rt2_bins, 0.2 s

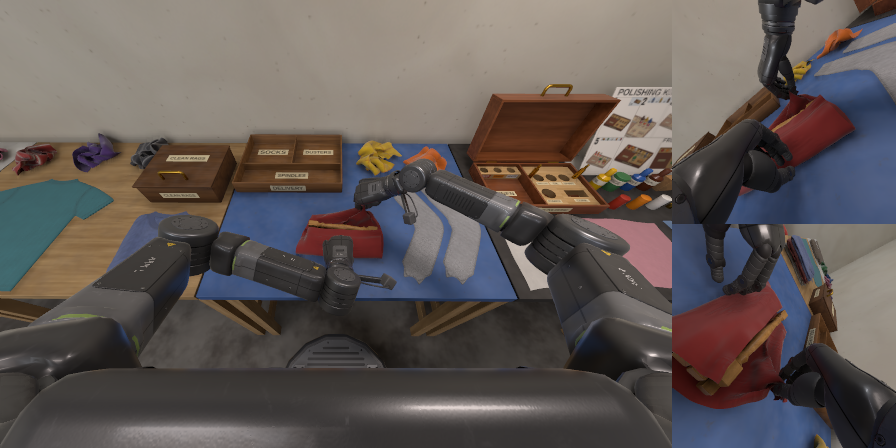R 533 -95 63, 37 -1 -93, 1 100 0, 0, tips 17 44 125, 21 57 125, 3 50 127, -12 47 122, -27 48 110. L 364 -23 39, 27 0 -96, -96 1 -27, 7, tips 15 -36 125, 21 -58 126, 4 -58 125, -13 -59 122, -28 -61 109. Base. Head 0 54. Camera 67 -1 623, 58 0 -82, 0 -100 0

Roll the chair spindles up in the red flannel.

0 128 128 128 128 128 128 255 128 128 128 128 128 128 128 128 128 128 128 128 128 128 128 132 127 128 128 128 128 236 128 128 128 128 128 128 128 128 128 128 128 128 128 128 128 128 128 128 128 128
